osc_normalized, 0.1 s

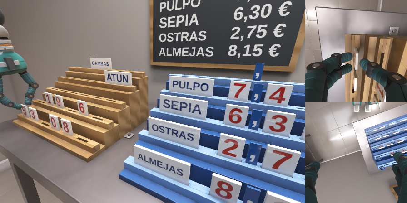R 422 -121 417, 0 0 -100, 0 100 0, 126, tips 0 -75 146, 12 74 147, -12 74 147. L 193 650 77, 9 2 -100, 96 27 9, 12, tips 0 15 145, 12 -14 146, -12 -14 146. Base. Head 45 19. Camera 174 66 222, 67 67 -32, 71 -71 0

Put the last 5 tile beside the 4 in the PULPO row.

[0.000, 0.000, 0.000, 0.000, 0.000, 0.000, -1.00, 0.000, 0.000, 0.000, 0.000, 0.000, 0.000, 0.000, 0.000, 0.000, 0.002, 0.002, -0.034, 0.000, 0.000, 0.000, 0.92, 0.000, -0.017, 0.000, 0.000, 0.013, 0.000, 0.000, 0.013, 0.000, 0.000, 0.000, 0.000, 0.000, 0.000]
